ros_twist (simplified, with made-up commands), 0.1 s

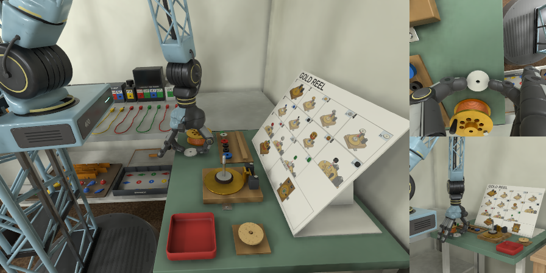R 460 15 9, 0 0 -100, -95 31 0, 41, tips 0 -33 158, 30 105 172, 0 31 161, -30 96 176. Camera 444 -643 420, 9 88 -47, 99 -12 -4

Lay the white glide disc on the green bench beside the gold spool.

twist: {linear: {x: 0.002, y: -0.004, z: -0.007}, angular: {x: 0.00, y: 0.00, z: 0.00}}
gripper: {position: 0.026}
thumb: {thumb_x: 0.000, thumb_y: 0.000, thumb_z: 0.000}
index: {index_x: 0.000, index_y: 0.000, index_z: 0.000}
middle: {middle_x: 0.000, middle_y: 0.000, middle_z: 0.000}
ring: {ring_x: 0.000, ring_y: 0.000, ring_z: 0.000}
